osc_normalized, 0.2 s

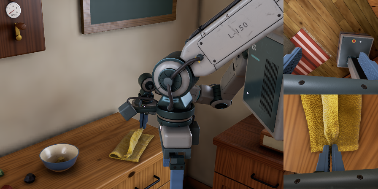R 467 -457 61, 7 -3 -100, 93 -35 8, 4. L 450 378 352, 0 0 -100, 0 -100 0, 110. Camera 533 936 730, -4 -94 -35, -100 4 1

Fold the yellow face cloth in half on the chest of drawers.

[-0.007, -0.005, -0.012, -0.003, -0.006, -0.010, 0.91, 0.000, 0.000, 0.000, 0.000, 0.000, 0.000, -1.00]
